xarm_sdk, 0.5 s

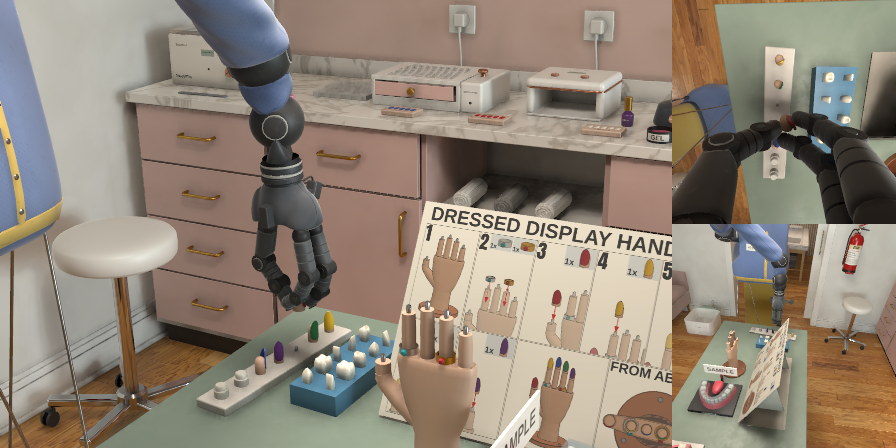R 576 167 114, 4 2 -100, 98 -19 3, 1, tips 0 -13 176, 15 19 179, -15 1 174. Camera 1251 -1059 715, -42 85 -33, 90 43 -3
arm.set_servo_cartesian([575.8, 167.3, 113.8, 178.3, -1.7, 79.3])
arm.set_gripper_position(6)
arm.move_thumb(0.0, -13.5, 176.0)
arm.move_index(15.2, 18.7, 179.0)
arm.move_middle(-15.2, 1.5, 173.9)

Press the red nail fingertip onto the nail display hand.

arm.set_servo_cartesian([628.4, 120.5, 160.0, 174.6, -22.5, 47.3])
arm.set_gripper_position(0)
arm.move_thumb(0.0, 2.7, 168.4)
arm.move_index(15.2, -2.1, 170.6)
arm.move_middle(-15.2, -3.1, 172.2)
